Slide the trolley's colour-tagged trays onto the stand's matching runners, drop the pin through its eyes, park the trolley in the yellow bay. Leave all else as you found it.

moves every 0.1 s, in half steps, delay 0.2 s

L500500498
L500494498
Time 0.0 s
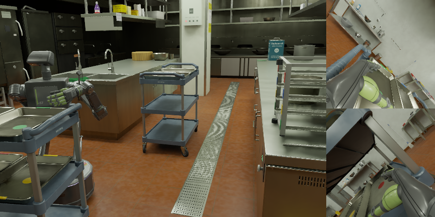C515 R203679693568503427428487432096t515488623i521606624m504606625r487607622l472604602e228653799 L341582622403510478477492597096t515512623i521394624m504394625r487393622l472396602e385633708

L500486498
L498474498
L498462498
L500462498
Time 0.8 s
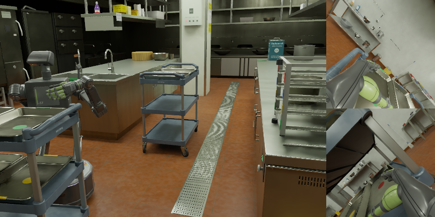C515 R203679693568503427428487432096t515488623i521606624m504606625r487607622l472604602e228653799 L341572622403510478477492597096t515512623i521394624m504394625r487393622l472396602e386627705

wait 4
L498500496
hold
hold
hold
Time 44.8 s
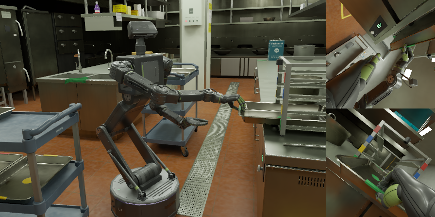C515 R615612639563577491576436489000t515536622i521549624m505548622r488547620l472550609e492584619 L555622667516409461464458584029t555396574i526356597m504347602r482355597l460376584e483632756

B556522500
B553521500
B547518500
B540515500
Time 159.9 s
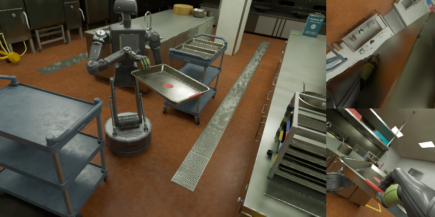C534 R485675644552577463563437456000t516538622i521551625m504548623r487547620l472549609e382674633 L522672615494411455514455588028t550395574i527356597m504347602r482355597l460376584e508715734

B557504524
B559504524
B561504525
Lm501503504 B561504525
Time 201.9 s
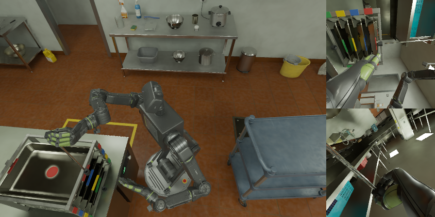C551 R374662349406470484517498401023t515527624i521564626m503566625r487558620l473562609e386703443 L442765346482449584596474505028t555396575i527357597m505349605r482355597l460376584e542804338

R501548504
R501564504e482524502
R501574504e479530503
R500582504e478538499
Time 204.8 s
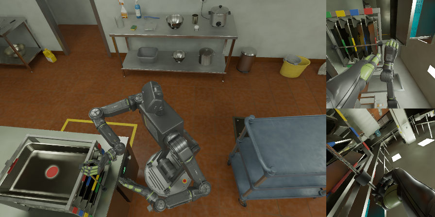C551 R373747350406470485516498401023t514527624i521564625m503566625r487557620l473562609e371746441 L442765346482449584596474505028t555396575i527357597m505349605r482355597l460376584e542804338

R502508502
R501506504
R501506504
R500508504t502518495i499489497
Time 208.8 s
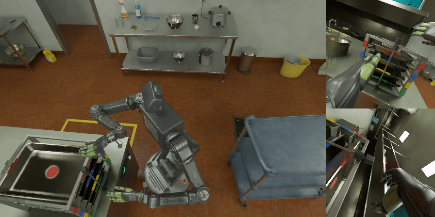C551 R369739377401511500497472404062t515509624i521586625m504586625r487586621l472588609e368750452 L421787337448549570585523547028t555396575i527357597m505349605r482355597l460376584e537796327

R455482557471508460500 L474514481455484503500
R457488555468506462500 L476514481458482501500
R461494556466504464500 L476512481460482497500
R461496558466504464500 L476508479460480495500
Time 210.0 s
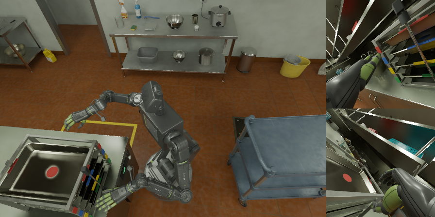C551 R340742416438572469448432448062t515509624i521586625m504586625r487586621l472588609e373767504 L405794319449584479570554547028t555396575i527357597m505349605r482355597l460376584e513807329

R499512524487502494500e531486546
R503506508
hold
hold
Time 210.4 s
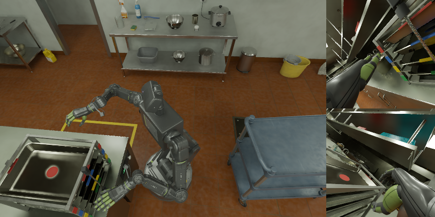C551 R338747424442571459442429460062t515509624i521586625m504586625r487586621l472588609e383766520 L404793317455584469569555547028t555396575i527357597m505349605r482355597l460376584e506808330

L502498500
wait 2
R504496499 L504496499
hold
L504498499
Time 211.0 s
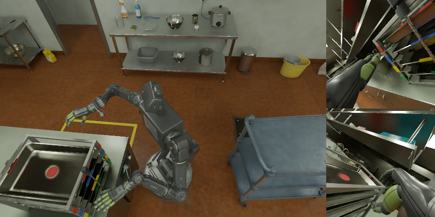C551 R338747423442571459442429459062t515509624i521586625m504586625r487586621l472588609e384766521 L404793317455584469569554547028t555396575i527357597m505349605r482355597l460376584e506808330

R504498499
hold
hold
Lt503502501i499501502l500500499
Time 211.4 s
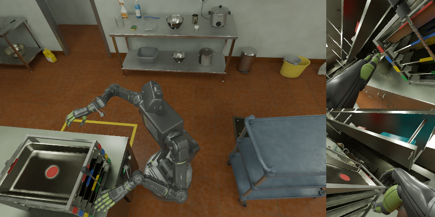C551 R338747423442571460442430459062t515509624i521586625m504586625r487586621l472588609e384766521 L404793317455584469569554547028t555396575i527357597m505349605r482355597l460376584e507808330

Lt519519511i498508510m500502502r501502503
Lt522547530i496518517m500516512r502511511l502503504
Lt501575543i495532523m499530517r504518515l505507508
Lt457590541m499539515r504527518l509514514
Lt446573523i498516509r503521512l510515513
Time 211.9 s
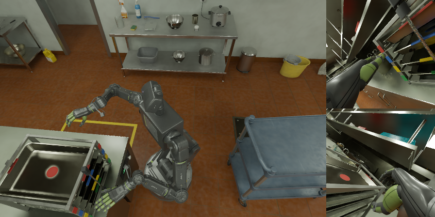C551 R338747423442571460442429459062t515509624i521586625m504586625r487586621l472588609e383766521 L404793317455584469569554547039t572413585i525365606m505354610r483358601l460378586e507808330

Lt456539506i499509504m500515502r502515507
Lt481521497i500505502r501512504l503505504
Lt489509497
Lt493505498 B498499502
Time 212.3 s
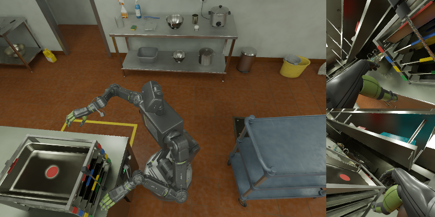C551 R338747423442571460442429459062t515509624i521586625m504586625r487586621l472588609e383766521 L404793317455584469569554547096t527504625i521391623m504392625r487385619l471393600e507808330

Lr500501501 B493496507
R504496502 B485492514
B477488522
B469484529
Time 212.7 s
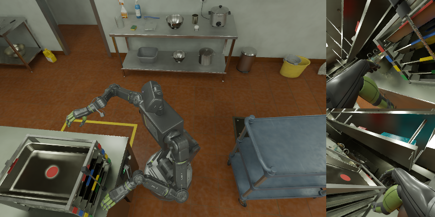C551 R338747423443571459442430459062t515509624i521586625m504586625r487586621l472588609e383766521 L405794317455584469569554548096t516512623i521394624m504394625r487393621l471395602e508808331

B462479535
B457476541
B452473546
B448470551
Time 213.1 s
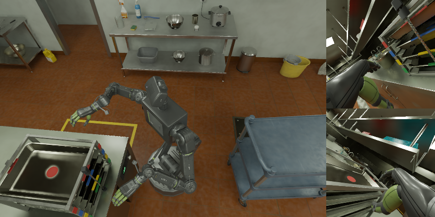C551 R347747423446571454446429454062t515509624i521586625m504586625r487586621l472588609e383766526 L423793324458584465564554554096t515512623i521394624m504394625r487393622l472395602e524808347

B445468554
B442466556
B440465557
B441465558
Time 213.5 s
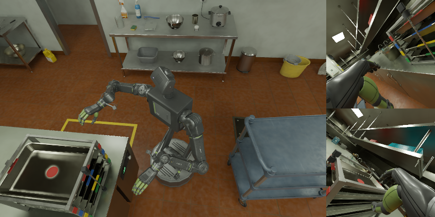C551 R361747427454571447454430446062t515509624i521586625m504586625r487586621l472588609e380766533 L451793340464584459556554563096t515512623i521394624m504394625r487393622l472395602e547808378

B442466558
B443467555
B446469552
B450471549
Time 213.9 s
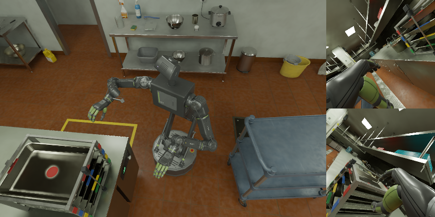C551 R376747433464571439464429439062t515509624i521586625m504586625r487586621l472588609e376766541 L480793364472584453543555572096t515512623i521394624m504394625r487393622l472395602e567808418

B455474544
B460478539
B466481533
B472485527
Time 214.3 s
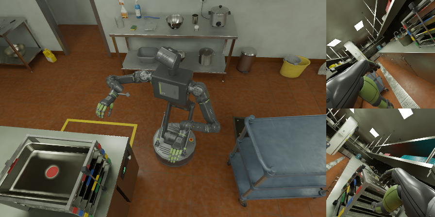C551 R387747441474571434473429434062t515509624i521586625m504586625r487586621l472588609e372766547 L500793388479584449532555577096t515512623i521394624m504394625r487393622l472395602e579808454

B479489519
L502500496 B487494512
hold
B501502507
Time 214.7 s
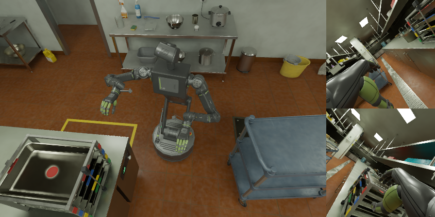C551 R392747446479571433479429433062t515509624i521586625m504586625r487586621l472588609e369766550 L510793402483584448526555580096t515512623i521394624m504394625r487393622l472395602e583808476

B503505516
B504509530
B505513541
B507517551
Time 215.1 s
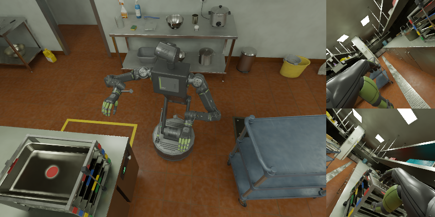C551 R395747444481571432481429432062t515509624i521586625m504586625r487586621l472588609e369766546 L514793404485584448524555580096t515512623i521394624m504394625r487393622l472395602e586808479

B508519559
B509522567
B509523571
B509525575
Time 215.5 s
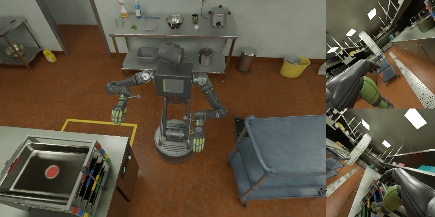C551 R419747424492571430492429430062t515509624i521586625m504586625r487586621l472588609e376766522 L542793403494584446511555583096t515512623i521394624m504394625r487393622l472395602e601808488

B509525575
B509524575
B509523572
B509522567
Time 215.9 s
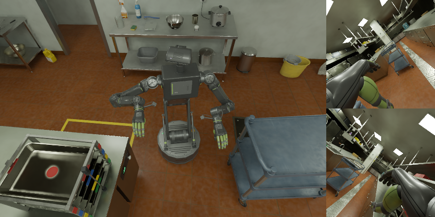C551 R458747401508571430508430429062t515509624i521586625m504586625r487586621l472588609e394766488 L582793409506584446492554583096t515512623i521394624m504394625r487393622l472395602e620808505

B508520560
B507517552
B505513542
B504510532
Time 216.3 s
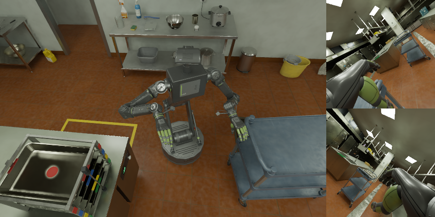C551 R497747389522571433522430433062t515509624i521586625m504586625r487586621l472588609e416766461 L617793422517584448475554580096t515512623i521394624m504394625r487393622l472395602e634808524

B503506520
B501502508
B501498505
B504493511
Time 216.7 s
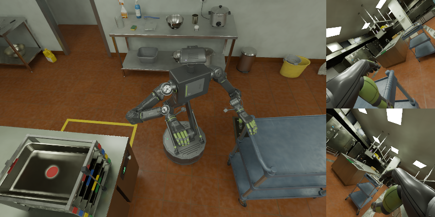C551 R517747387529571436529429435062t515509624i521586625m504586625r487586621l472588609e429766449 L633793432522584450466555577096t515512623i521394624m504394625r487393622l472395602e639808535

B507488520
B510484529
B512480537
B515476544
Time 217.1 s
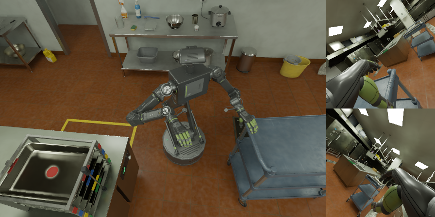C551 R520747384531571437531429437062t515509624i521586625m504586625r487586621l472588609e430766443 L635793433524584451464555576096t515512623i521394624m504394625r487393622l472395602e637808536

B517472551
B520468557
B522465563
B524463568
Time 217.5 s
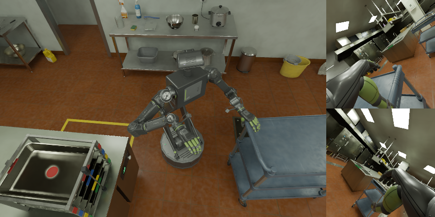C551 R533747373539571441539429441062t515509624i521586625m504586625r487586621l472588609e436766420 L640793437530584454454555570096t515512623i521394624m504394625r487393622l472395602e629808539

B525461573
B527460576
B528459577
B528457579
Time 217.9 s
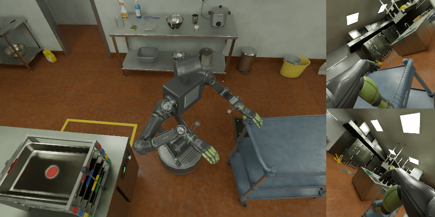C551 R555747360551571451551429451062t515509624i521586625m504586625r487586621l472588609e451766386 L647793444539584462441555559096t515512623i521394624m504394625r487393622l472395602e615808542

B528457580
B529457581
B528457580
B528457578
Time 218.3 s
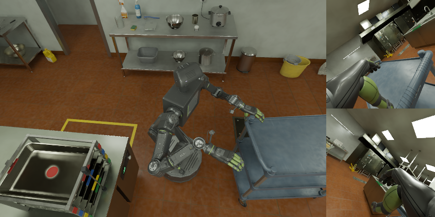C551 R585747350561571465561429464062t515509624i521586625m504586625r487586621l472588609e478766350 L654793455547584472428555543096t515512623i521394624m504394625r487393622l472395602e599808542

B527459575
B525462571
B523465566
B521467561
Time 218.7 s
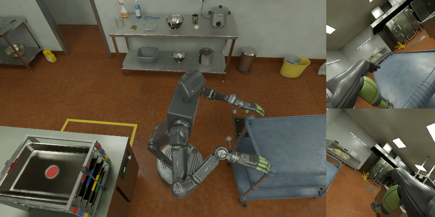C551 R616747348568571480568430480062t515509624i521586625m504586625r487586621l472588609e512766323 L657793466552584484420554525096t515512623i521394624m504394625r487393622l472395602e584808538

B519470555
B517473550
B514476543
B511481535
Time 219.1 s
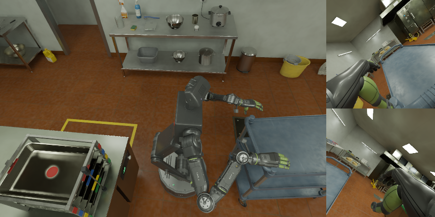C551 R640747353570571494571429493062t515509624i521586625m504586625r487586621l472588609e543766308 L658793476554584495417554509096t515512623i521394624m504394625r487393622l472395602e572808533

B509486526
B506490518
B503494510
hold
